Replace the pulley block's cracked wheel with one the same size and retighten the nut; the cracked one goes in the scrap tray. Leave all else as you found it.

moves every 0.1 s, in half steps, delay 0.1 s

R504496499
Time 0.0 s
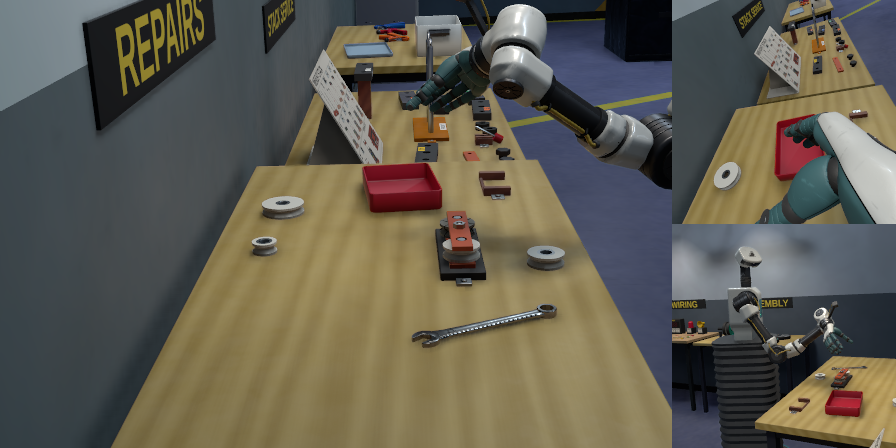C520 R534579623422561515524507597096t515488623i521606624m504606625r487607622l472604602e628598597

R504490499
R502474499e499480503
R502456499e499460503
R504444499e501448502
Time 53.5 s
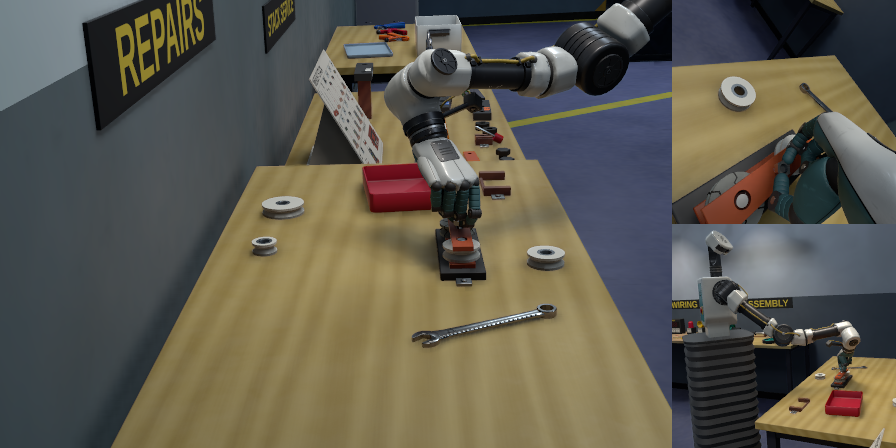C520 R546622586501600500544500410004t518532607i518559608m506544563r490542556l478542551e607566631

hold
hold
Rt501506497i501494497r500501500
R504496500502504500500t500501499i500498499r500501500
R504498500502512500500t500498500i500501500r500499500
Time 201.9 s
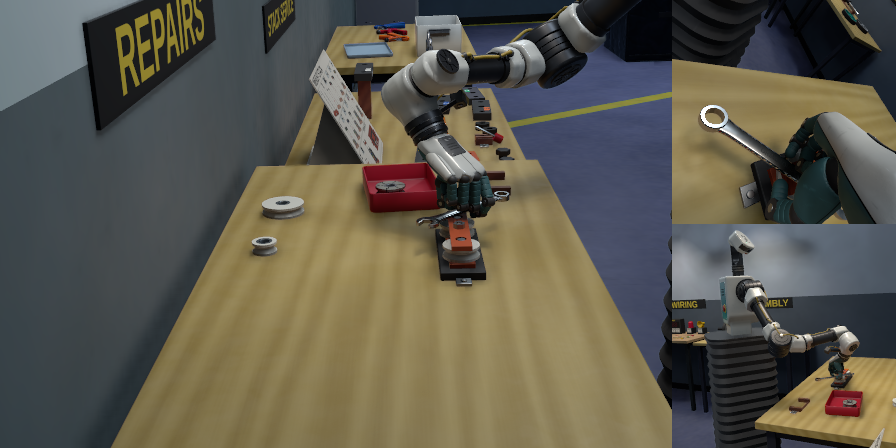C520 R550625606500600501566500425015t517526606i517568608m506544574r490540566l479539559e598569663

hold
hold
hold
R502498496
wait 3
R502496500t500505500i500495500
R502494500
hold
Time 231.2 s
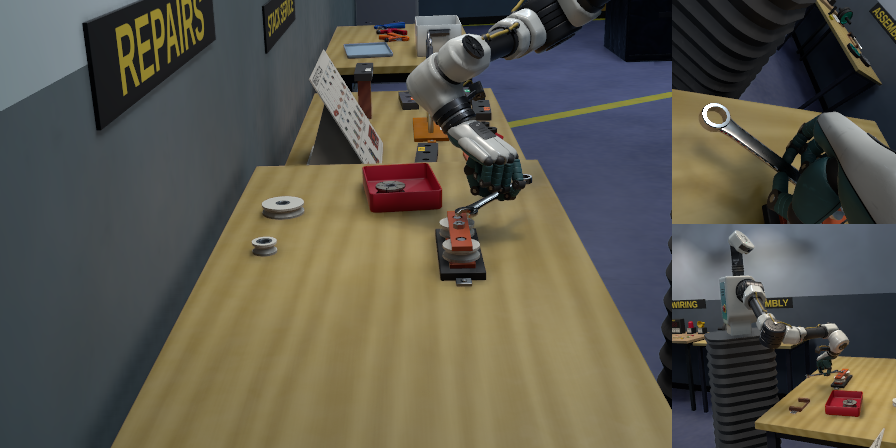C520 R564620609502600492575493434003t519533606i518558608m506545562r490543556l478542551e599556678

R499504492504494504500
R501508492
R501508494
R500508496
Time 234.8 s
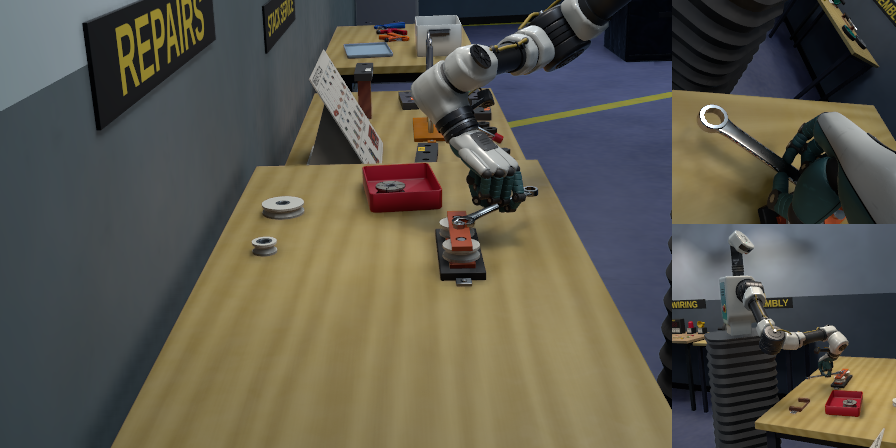C520 R563623605501600496569496427003t519533606i518558607m506545562r490543556l478542551e602564674

R502498500
R502498500
hold
hold
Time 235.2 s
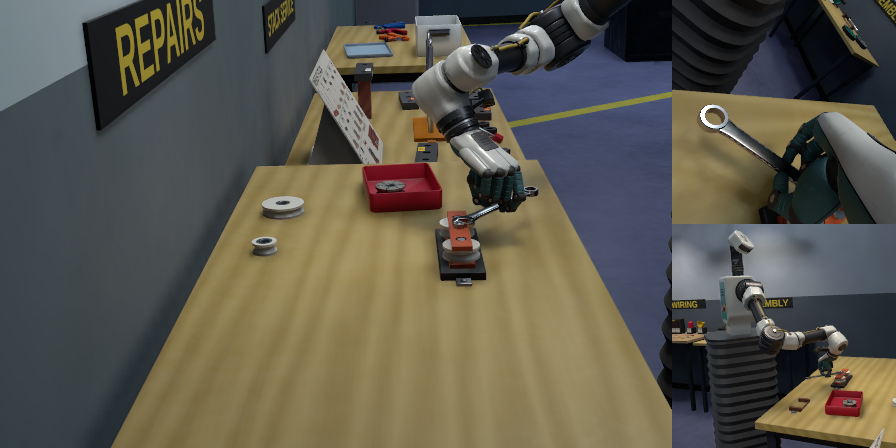C520 R563623605501600495569496427003t519533606i518558607m506545562r490543556l478542551e602564674

hold
hold
R498494496
R497494494
R495496490
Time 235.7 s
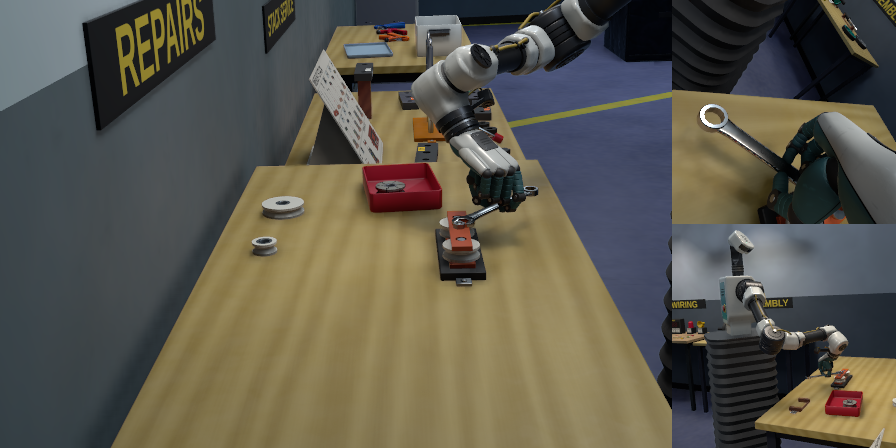C520 R563623605501600495569496427003t519533606i518558607m506545562r490543556l478542551e602564674

R500498498
hold
hold
hold
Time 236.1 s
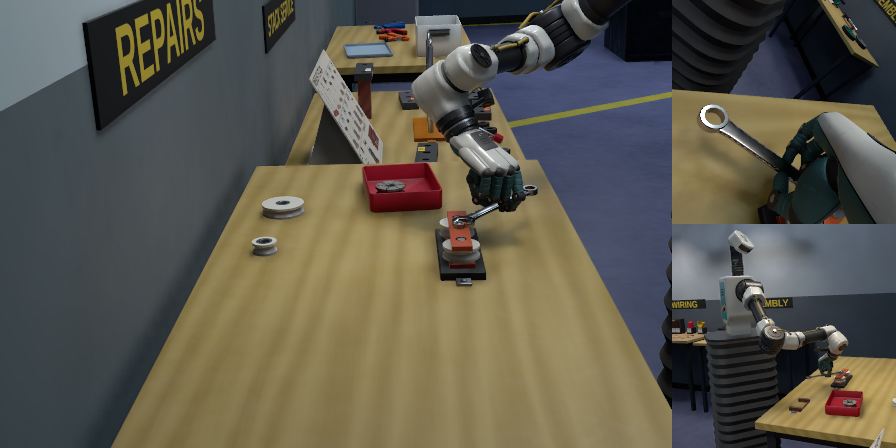C520 R563623605500600495569496427003t519533606i518558607m506545562r490543556l478542551e602564674

hold
hold
R505492507
R509488517500498500500
R506482523500492500500
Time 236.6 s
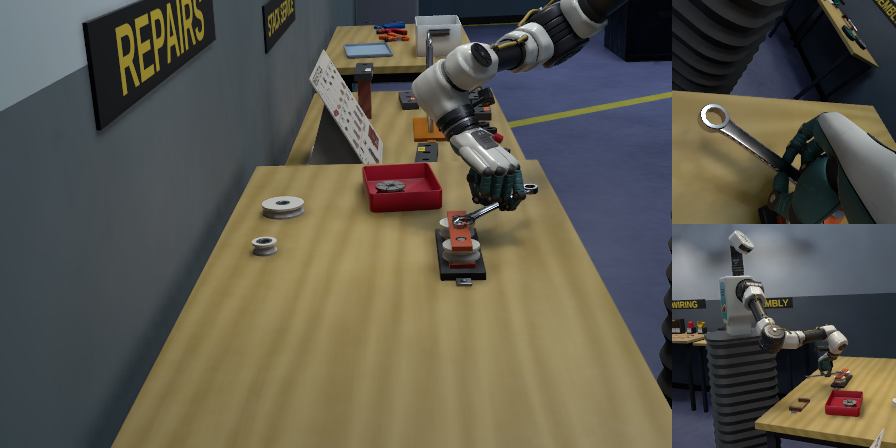C520 R564623606500600495569496427003t518533606i518558607m506545562r490543556l478542551e602562675

R498478520500486500500
hold
R500492502
hold
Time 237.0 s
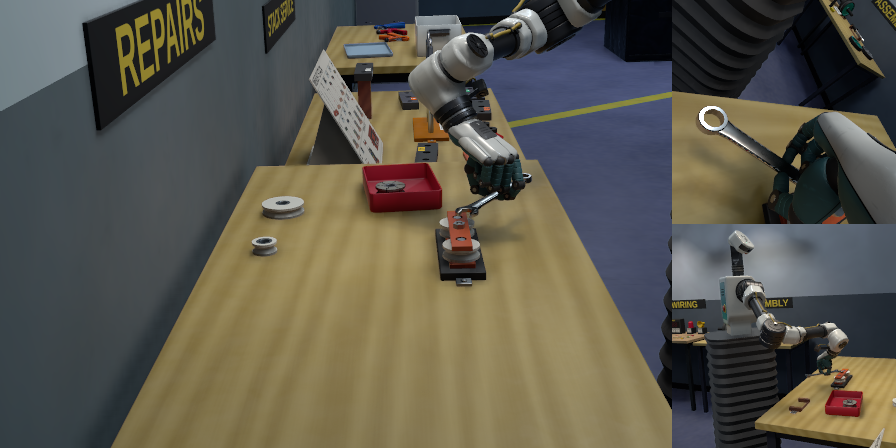C520 R564620609501600495573496432003t518533606i518558607m506545562r490543556l478542551e599556678

hold
hold
hold
hold
R496498498500496500500
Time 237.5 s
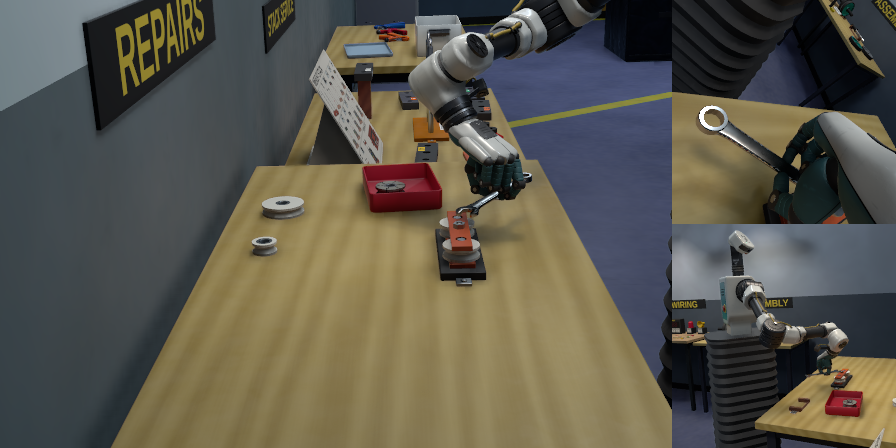C520 R564620609501600495573496432003t518533606i518558607m506545562r490543556l478542551e599556679

R494500499500490500500
R492504499500490500500
R492504499500492500500
R494506497
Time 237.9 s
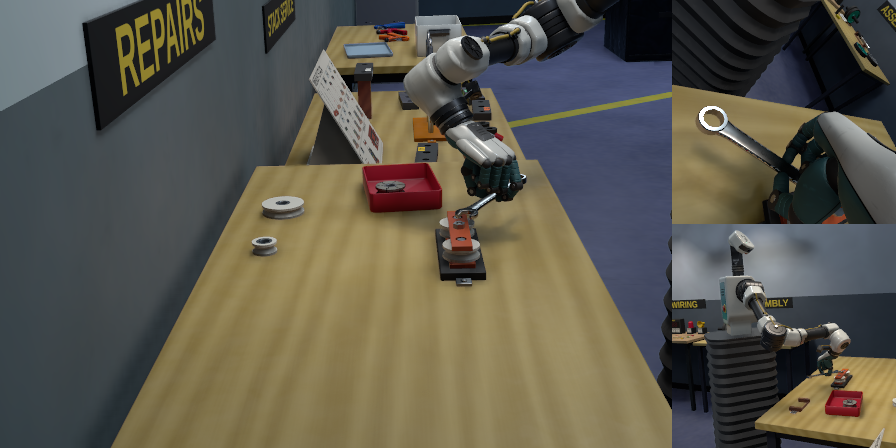C520 R562621610501600495577496436003t518533606i518558607m506545562r490543556l478542551e600559676

R498508498500496502500
R500508496
R501504494
R499502490
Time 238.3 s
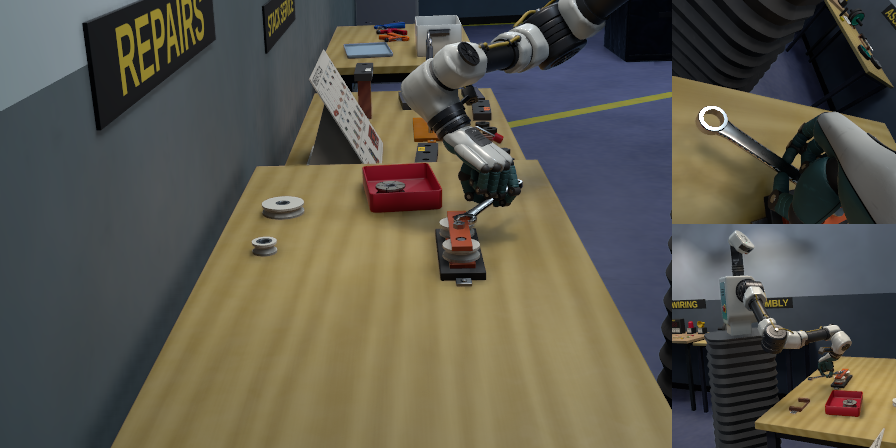C520 R562623609501600495578496438003t518533606i518558607m506545562r490543556l478542551e600563673

R497498488
R497498488
R497496488
R497496488
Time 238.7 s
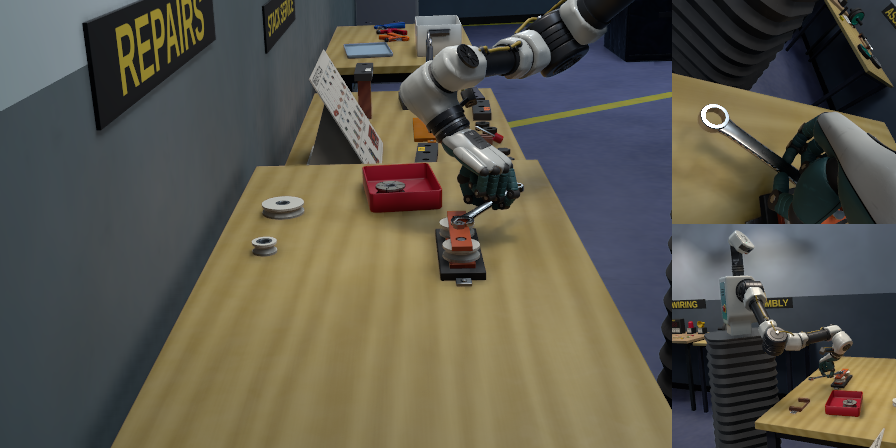C520 R561623607501600495578496438003t518533606i518558607m506545562r490543556l478542551e601566671

R497496488
R497498488
R497496488
R497496488
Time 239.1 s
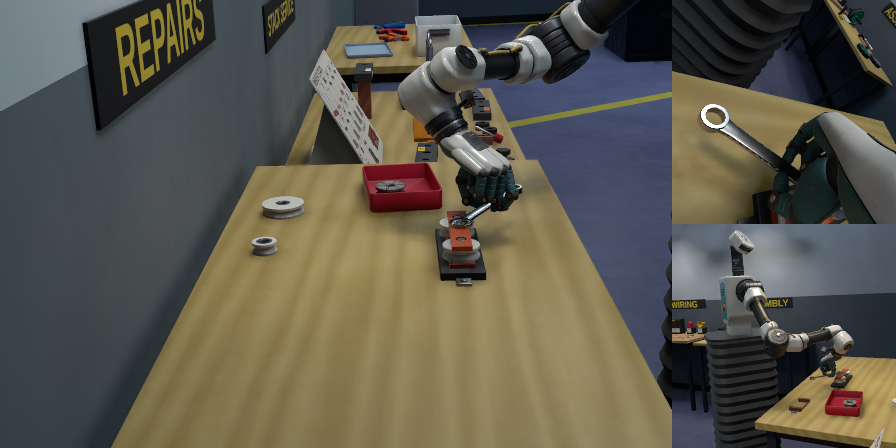C520 R560623605501600495578496438003t518533606i518558607m506545562r490543556l478542551e601568668

R497496488
R497498488
R502496498t498510495i502489495
R502496500
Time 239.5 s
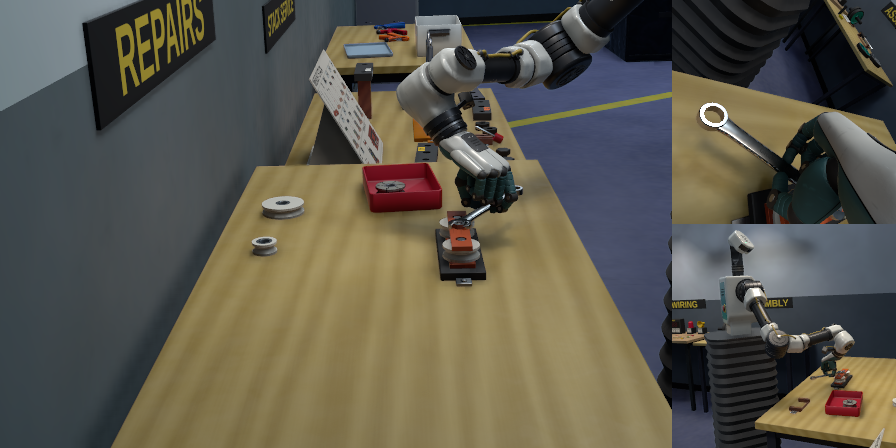C520 R559623604501600495578496438003t519533606i518558607m506545562r490543556l478542551e601570665

hold
hold
hold
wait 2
R502496496500504500500
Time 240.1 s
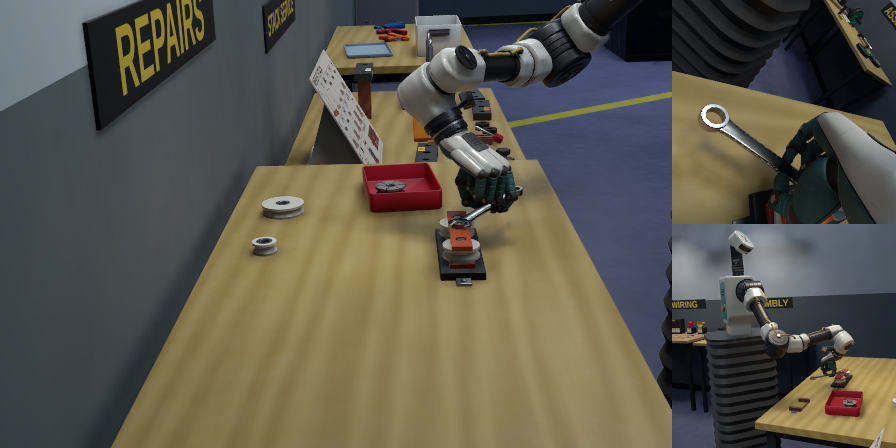C520 R560623604501600495578496438003t518533606i518559608m506545562r490543556l478542551e601569666

R507496493500510500500
R509496491500516500500
R509496489500516500500
R509498487500516500500
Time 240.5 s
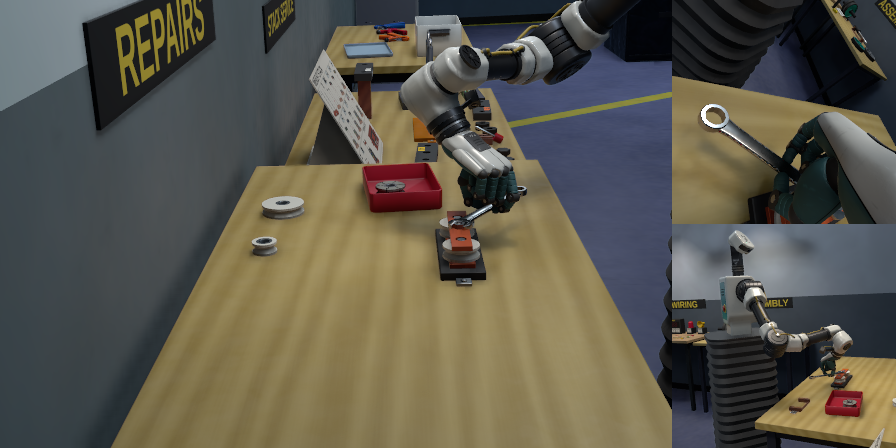C520 R560623603500600495574496433003t518533606i518558608m506545562r490543556l478542551e601568668

R511498487500516500500
R511496485500516500500
R511496485500516500500
R512496483500516500500
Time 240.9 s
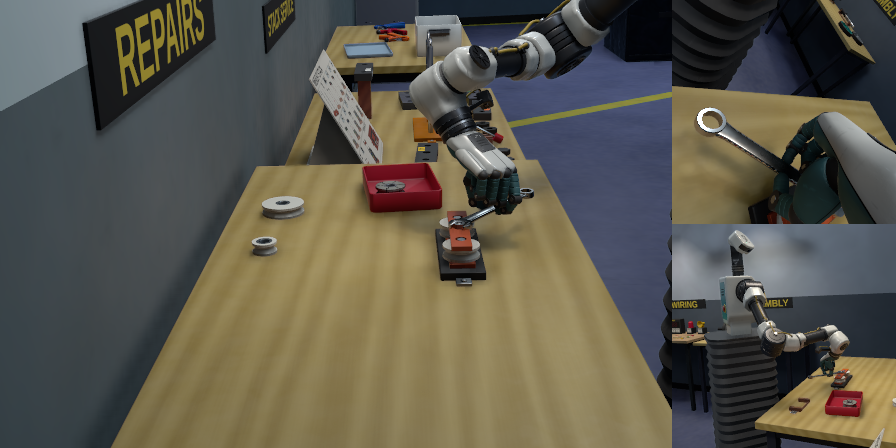C520 R562623602500600495565496424004t518532607i518558608m506545562r490543556l478542551e603566672

R512496483500516500500
R509496485500516500500
R509496485500516500500
R510498483500516500500
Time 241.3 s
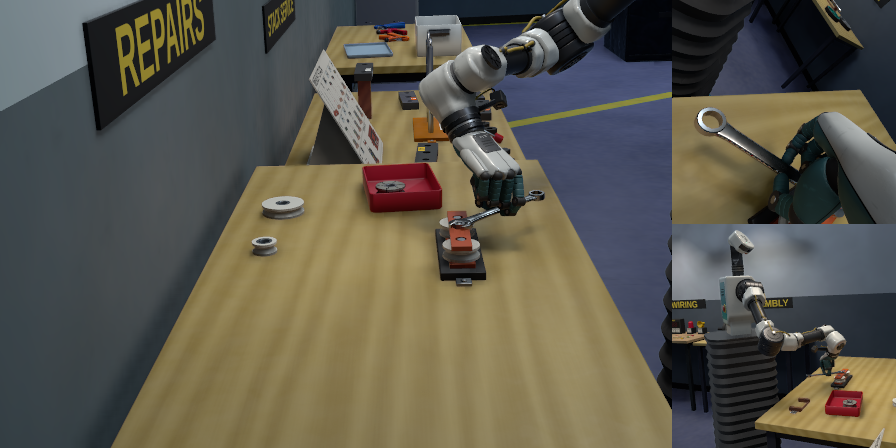C520 R564623600499600495556497417004t518532607i518558608m506545562r490543556l478542551e604565675

R510496481500516500500
R510496481500516500500
R510496481498516500500
R508498481498516500500
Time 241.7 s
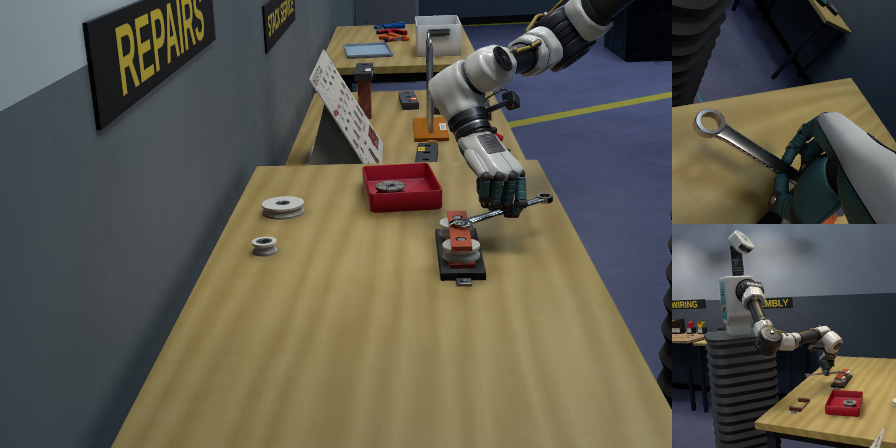C520 R565623598499600496548497412004t517532607i518557608m506545562r490543556l478542551e605564676

R508496481500516500500
R508496481500516500500
R508498481500516500500
R508498479500516500500
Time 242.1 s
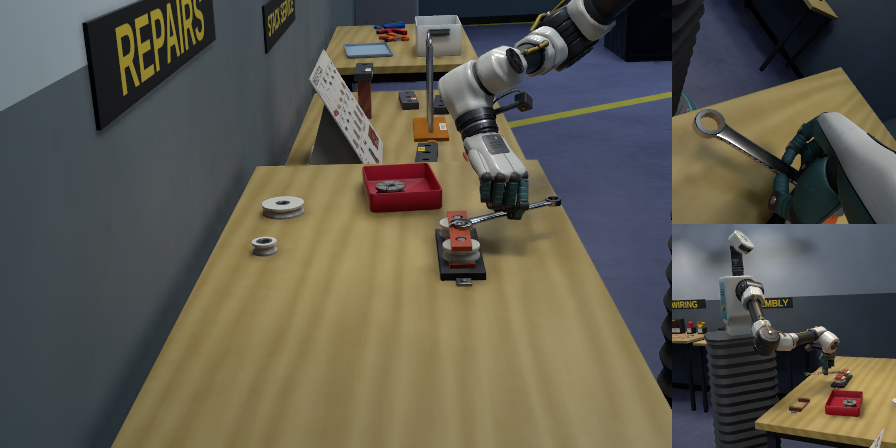C520 R566623596498600495537496407004t517532607i518557608m506545562r490543556l478542551e607564678

R506496478500516500500
R506496478500516500500
R506496476500516500500
R506496476500516500500t501512493i502492495
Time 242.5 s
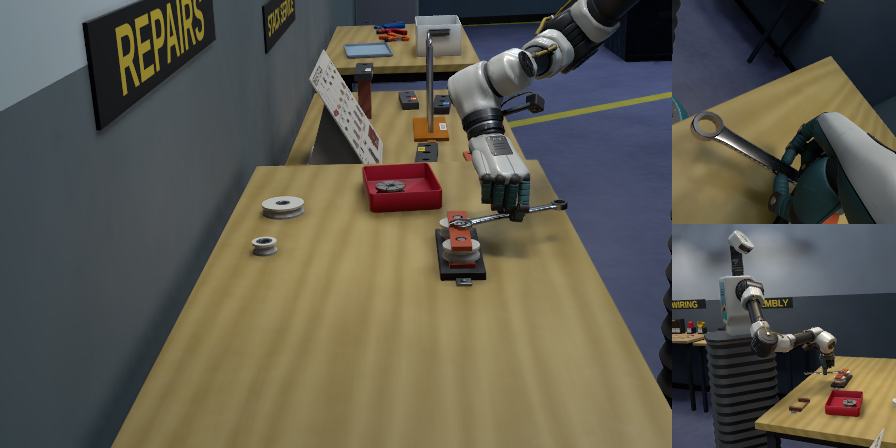C520 R567623594498600496525497403004t517531608i518557608m506545562r490543556l478542551e611567678

R504496476500518500500
R504496476500518500500
R504496476500516500500
R504494476500516502500
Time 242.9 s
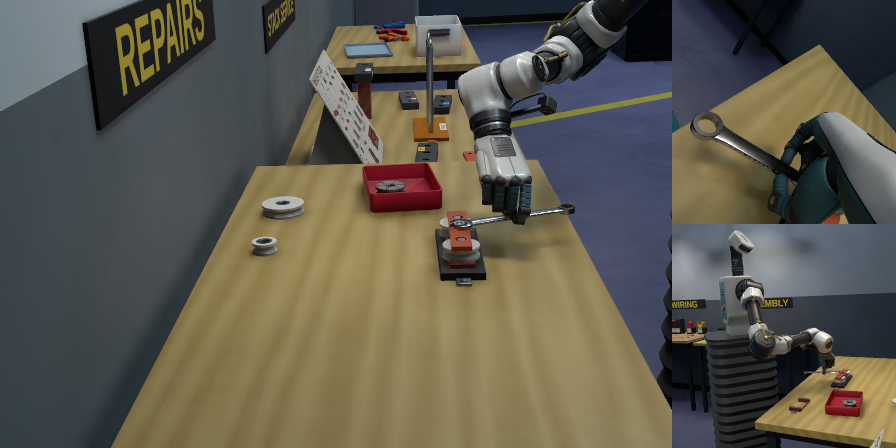C520 R567623592498600496515497401004t518531608i519557608m506545562r490543556l478542551e613569677

R504496476500516502500
R502496476500516500500
R502496476500516500500
R502494474498516500500
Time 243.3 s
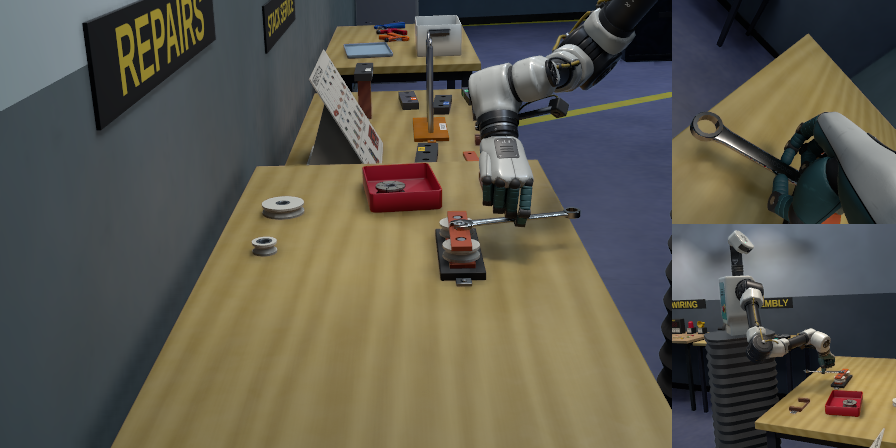C520 R568623590497600497504497400004t518531608i519557608m506545562r490543556l478542551e617573675

R500496474498516500500
R500496474500518500500
R500494474500518500500
R498494474500516500500
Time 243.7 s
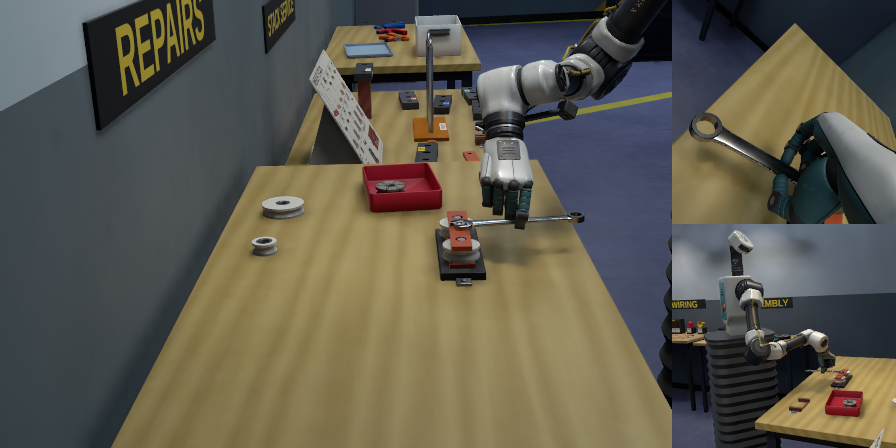C520 R568624587497600497493497400004t518531608i519557608m506545562r490543556l478542551e622578671

R499494472500516502500
R497494470500516502500
R497496470500518500500
R496496474500516500500
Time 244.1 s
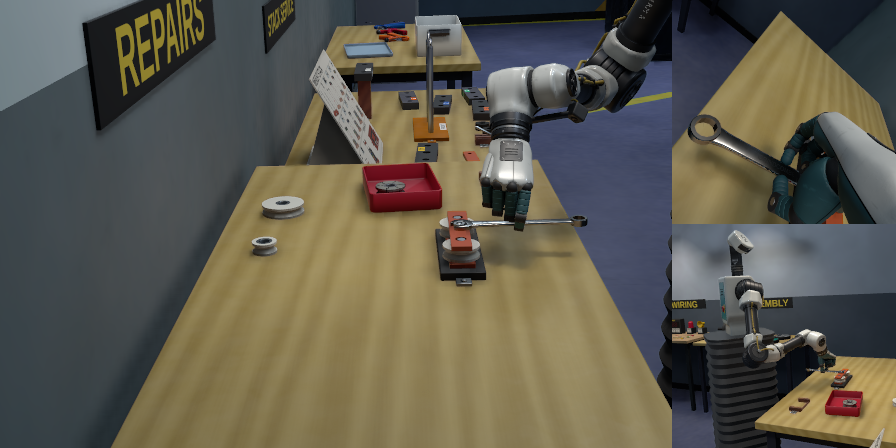C520 R568623585496600498482497402005t517531608i520556607m506545562r490543556l478542551e626583666

R496494474498516500500
R494494473498516500500
R494494473500518502500
R493494471500518502500
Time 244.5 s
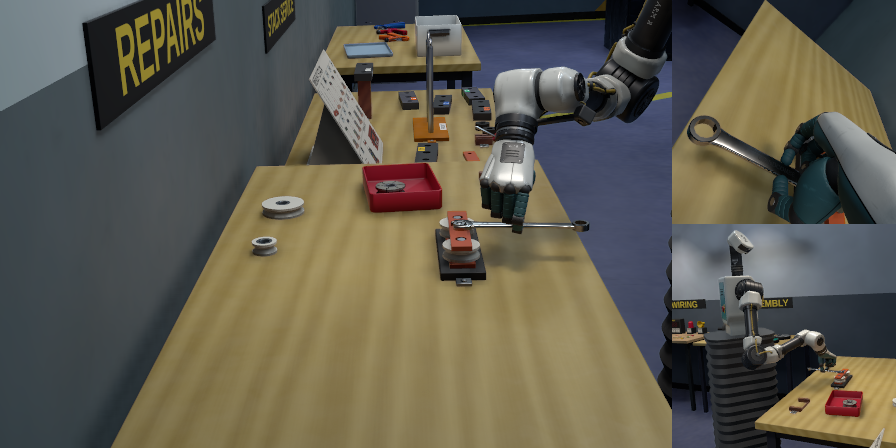C520 R567624583496600498471497404005t517531608i520556607m506545562r490543556l478542551e631587661

R493494471500516500500
R493494471500516500500
R490494473500516500500
R491494471498518502500
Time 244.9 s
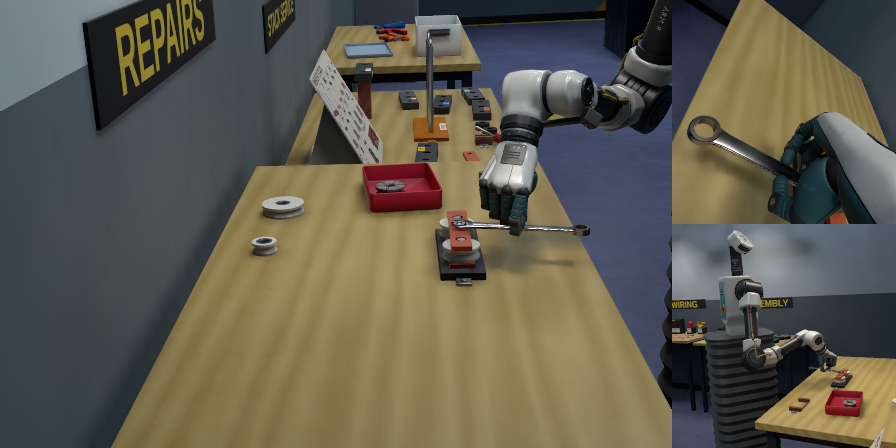C520 R567624580496600499460497408005t517531608i520556607m506545562r490543556l478542551e635590654

R490494473498518502500
R488494473500516500500
R486494473500516500500
R486494473500516502500
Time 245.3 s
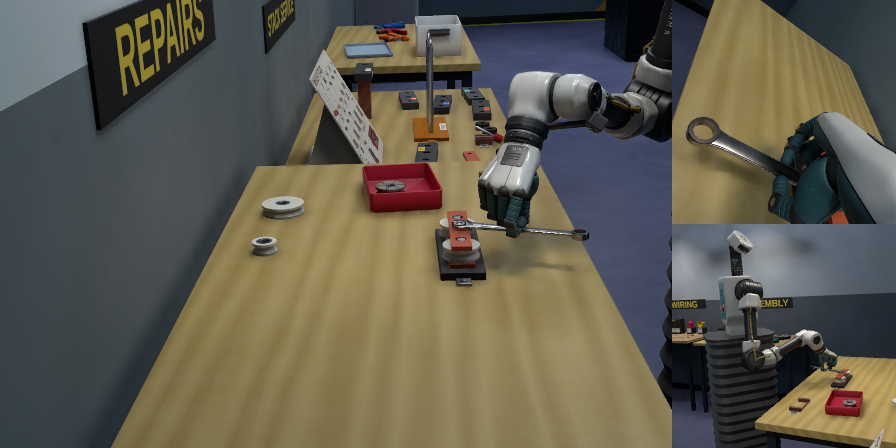C520 R566624578496600499450497414005t517530608i520556607m506545562r490543556l478542551e639593647

R488494475500512502500
hold
hold
Ri501492495
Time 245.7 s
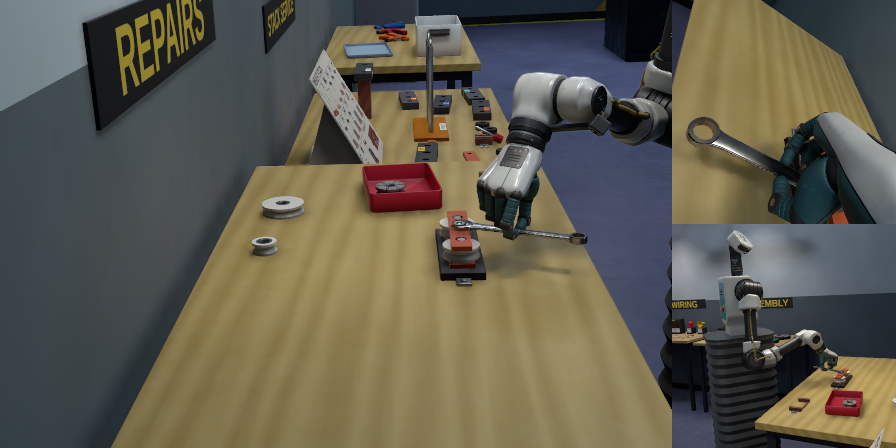C520 R565624577495600500443497418005t517530608i520555607m506545562r490543556l478542551e641594642

hold
R493494485498498500500
R495494488498492500500
R497496492500488500500
R498496496500488502500
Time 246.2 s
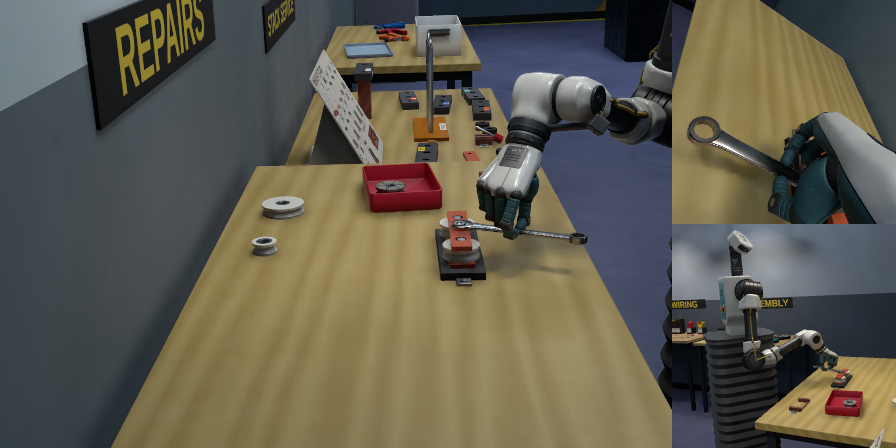C520 R565623577496600499445497416005t517530608i520555607m506545562r490543556l478542551e640594643

R500496498500488500500
R502496500500486500500
R502496502500488500500
hold
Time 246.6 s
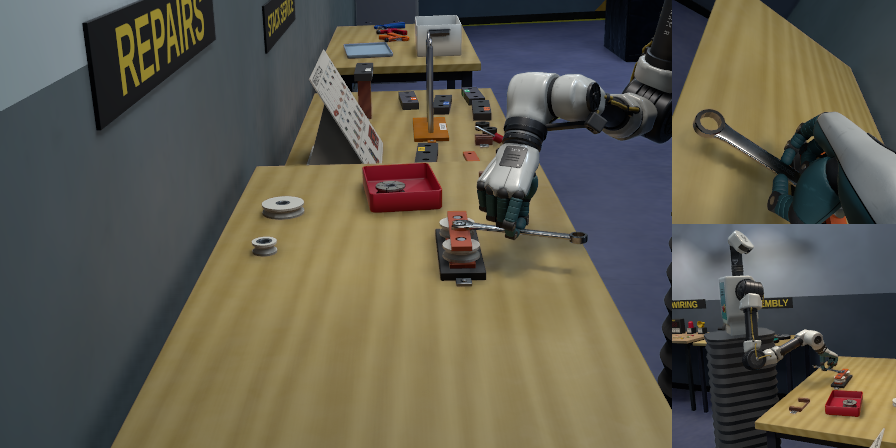C520 R566623577495600499453497412004t518532607i519557608m506545562r490543556l478542551e638593648

R500498498t500510495i501490494
hold
hold
R502498498
R506498497
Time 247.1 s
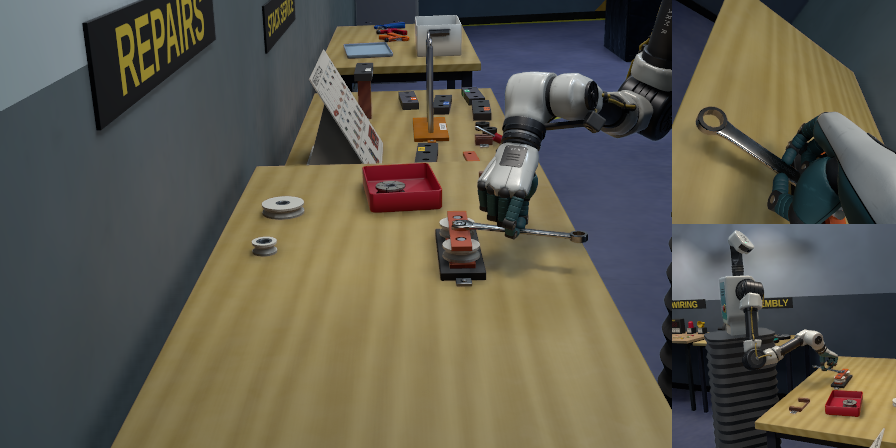C520 R566623578495600498455496411004t518532607i518557608m506545562r490543556l478542551e637592650

R512498495
R519498494
R523496494
R525496494
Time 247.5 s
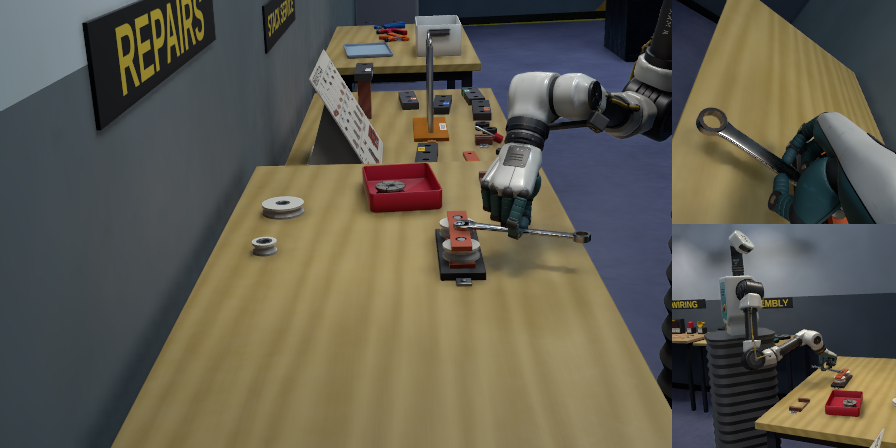C520 R568624577495600499455497411004t518532607i518558608m506545562r490543556l478542551e639593649

R523494494
R521492494
R514486495
R510482497
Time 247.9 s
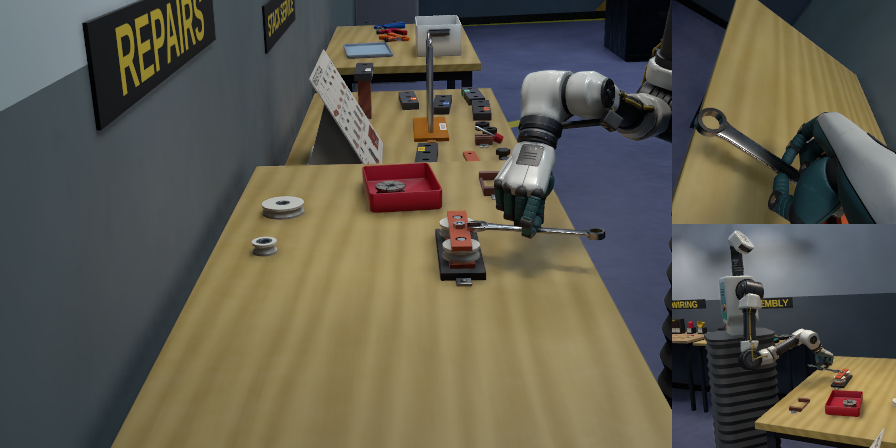C520 R572623576495600498455496411004t518532607i518558608m506545562r490543556l478542551e644594646

R506476499
R504474496500498500500
R495478484502494496500t500509495i503489493
R487484469503488494500
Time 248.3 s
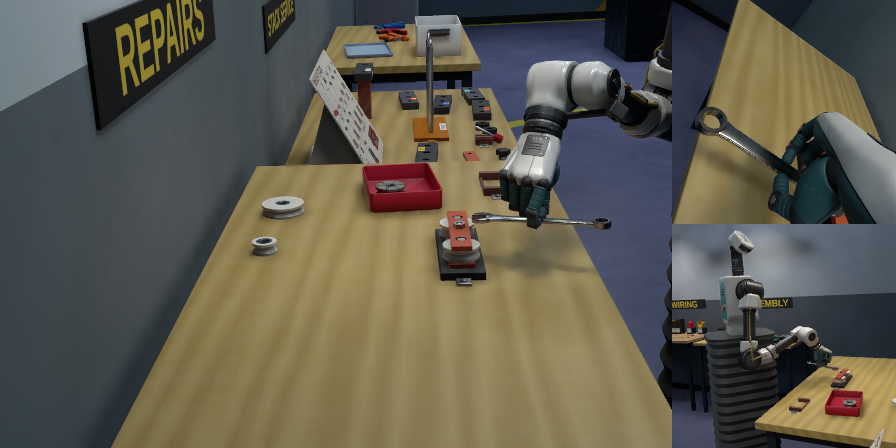C520 R574619576495600498456496410004t518532607i518558608m506545562r490543556l478542551e645594646

R476486452503482494500
R471488441503476494500
R468492435502472496500
R466496433500472498500
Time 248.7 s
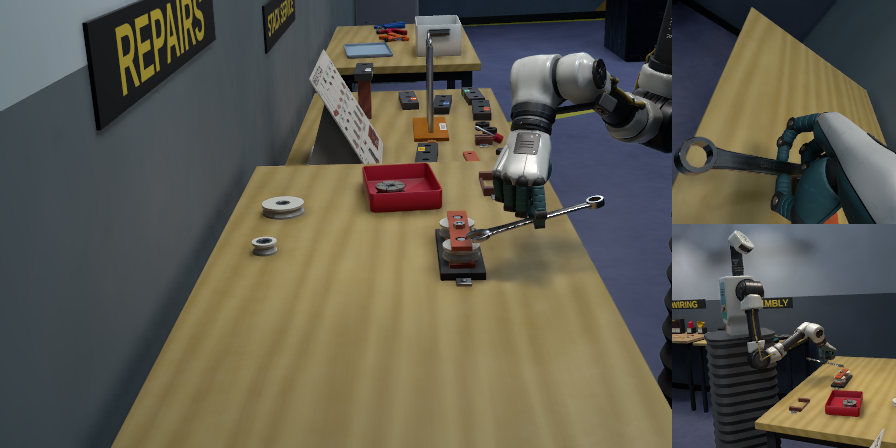C520 R570616568499600500467500406003t515533607i525556607m506545562r490543556l478542551e636595635

R466496431500472500500
R466496431500470500500t504508496
R466496431500470500500
R468498431500470500500
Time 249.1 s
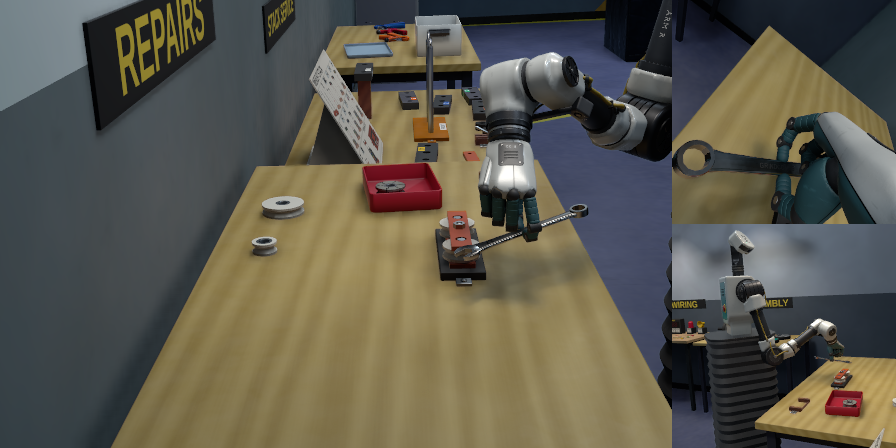C520 R562616554500600501487501401002t515533607i525556607m506545562r490543556l478542551e625593619

R468496431500472500500
R468496433498472500500
R466496433498472502500t504509495
R468496433500470502500
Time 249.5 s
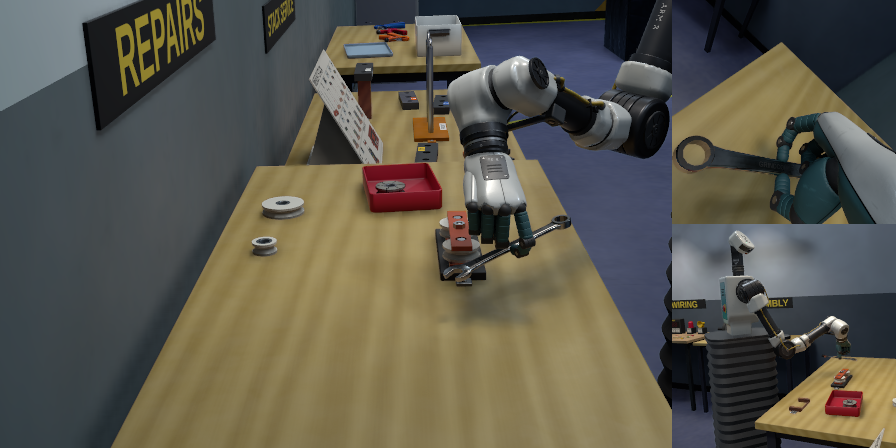C520 R555616540501600501508501400003t516533607i525556607m506545562r490543556l478542551e614587604

R468496433500470502500
R470502435500472502500t504509495i496489493
R480530454498480500500
R490558473498488500500
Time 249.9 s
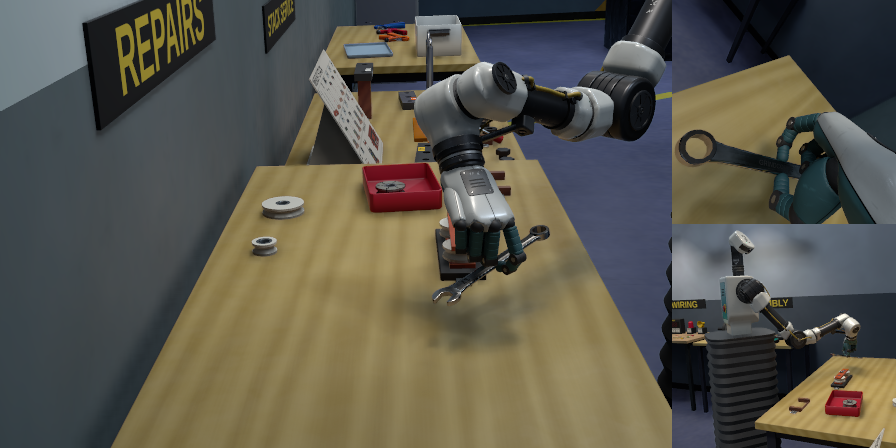C520 R548617526500600501529501404003t517533607i526556607m506545562r490543556l478542551e604576590

R499566492
R502552500500500502500
R502528502t505510495i494489492
hold
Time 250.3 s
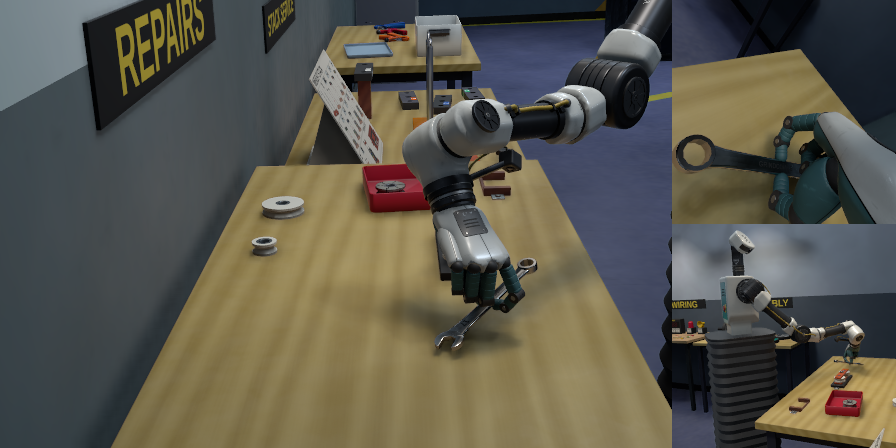C520 R546629523501600500534500406003t518533607i527556607m506545562r490543556l478542551e601572587

hold
Ri500490494
Rt499510495i501491496
hold
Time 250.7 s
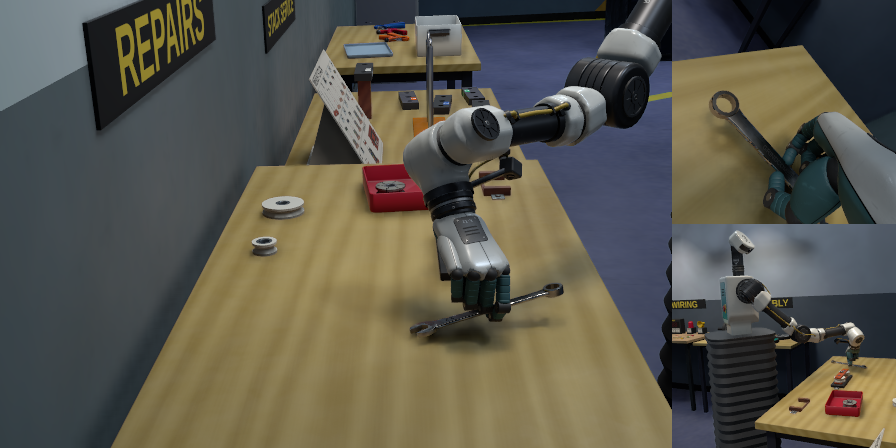C520 R546631523500600500534500406004t523532608i519557606m506545562r490543556l478542551e601571587

hold
R504494502
hold
R504496500
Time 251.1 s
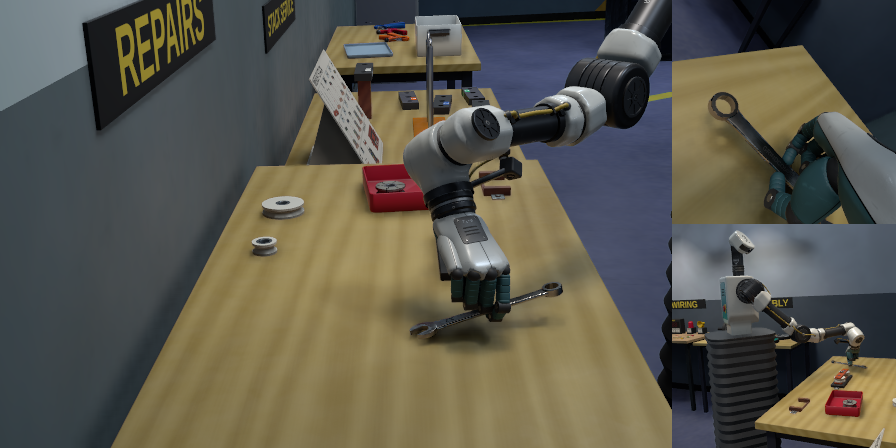C520 R546630523500600500534500406004t522532608i519557607m506545562r490543556l478542551e601572587

Rt499510494i502490494
hold
hold
R502498500500494500500
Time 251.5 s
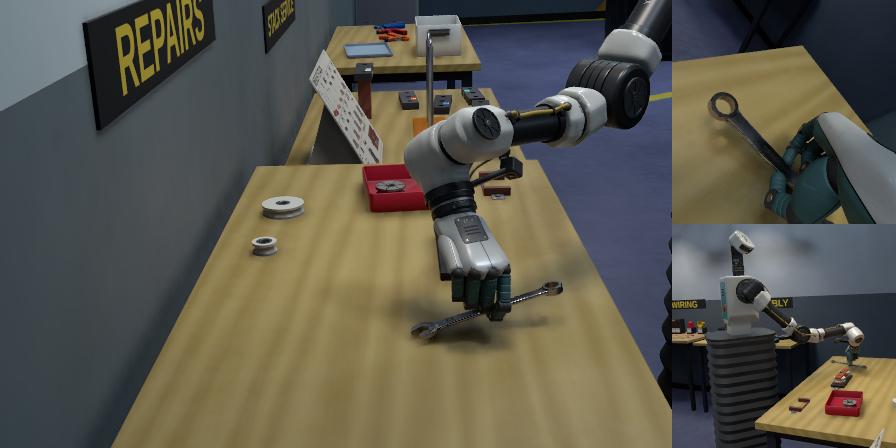C520 R546630523500600500533500406004t521532608i519557607m506545562r490543556l478542551e601572587

R502500500500488500500
R502502498500486500500t498510495
R504502498500486500500
R504504498500484502500
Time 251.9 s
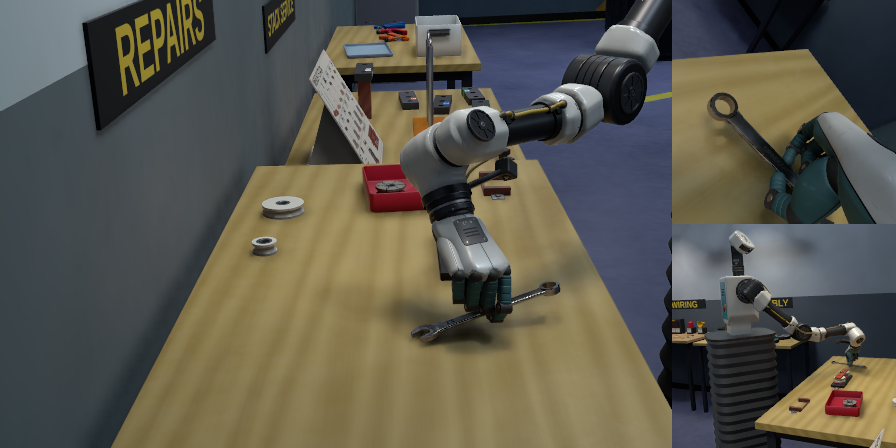C520 R546631523500600500539500408004t521532607i519557607m506545562r490543556l478542551e599569585

R502506498500486502500
R502512498500490500500
R502516500500494500500
R502512500
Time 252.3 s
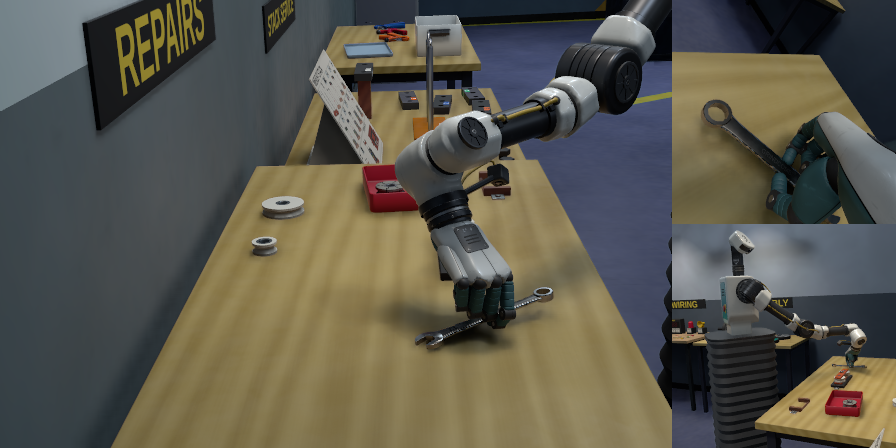C520 R546634522500600500548500412004t520532608i519557607m506545562r490543556l478542551e596564583

R504502500
hold
hold
hold
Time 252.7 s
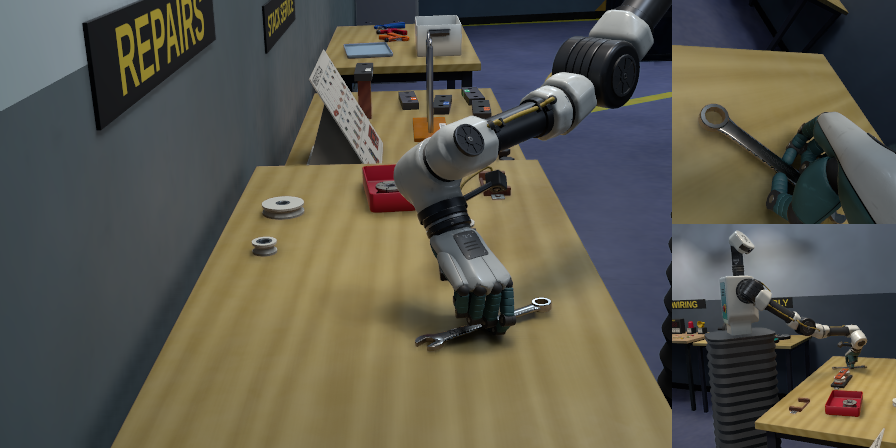C520 R546635522500600500549500413004t519532607i519557607m506545562r490543556l478542551e595563582

Rt499505498i501494497
Rt501500500i500499500
Rt500498500i500502500
Rt500495500i500503499
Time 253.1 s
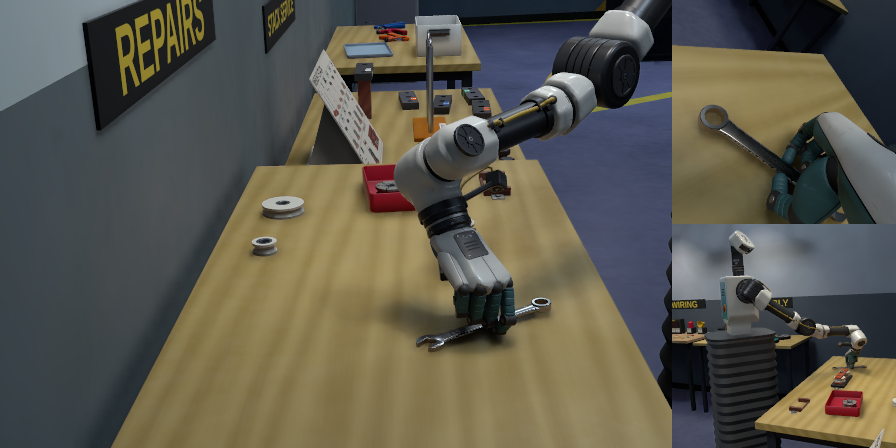C520 R546635522500600500549500413005t519532607i518559607m506545562r490543556l478542551e595563582

Rt499490499i499511499m500499503r500499502l500499501
Rt498490500i498512500m500499507r500496504l501498505
Rt498490500i499509501m500498507r500499505l500499504
Rt498494500m500499507r500499503l501498504
